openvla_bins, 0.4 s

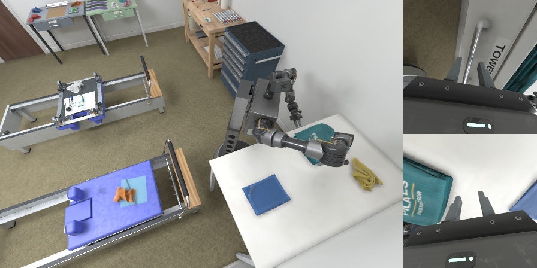R 833 196 1176, 2 54 84, -54 71 -45, 39. L 962 -75 1656, 30 95 0, 17 -5 -98, 37. Base. Camera 2081, -2 -54 -84

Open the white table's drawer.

128 128 128 128 128 128 90 131 136 129 128 128 128 86 128 128 128
